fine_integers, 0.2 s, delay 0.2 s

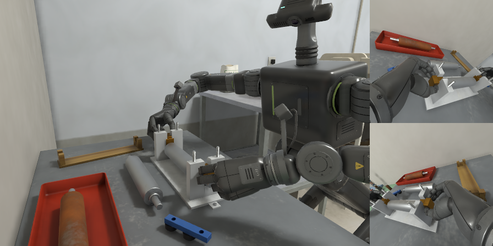R 486 -154 78, 2 88 -48, 100 0 4, 27, tips 16 26 124, 23 67 125, 5 69 125, -10 42 56, -22 42 51. L 480 146 78, 5 -87 -49, -100 -4 -2, 27, tips 15 -24 125, 23 -65 125, 6 -67 126, -10 -43 56, -22 -42 51. Base. Camera 738 584 340, -39 -88 -27, -92 40 0
48600,-15406,7791,-15572,-15981,-9635,2727,1560,2564,12443,2338,6724,12518,521,6859,12536,-992,4244,5607,-2167,4165,5084,48049,14559,7845,16138,-15670,9651,2686,1501,-2416,12469,2312,-6542,12537,599,-6661,12573,-987,-4298,5616,-2208,-4191,5115,0,0,0

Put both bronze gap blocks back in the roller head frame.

48574,-17739,9037,-15982,-16070,-9414,4184,1561,1825,12444,2344,7526,12532,620,7459,12536,-992,4044,6207,-2167,3965,5584,48126,16915,10555,16539,-16055,9206,6087,1499,-966,12459,2331,-8491,12546,607,-8400,12475,-982,-4083,6463,-2097,-3927,5733,-5,-7,-1
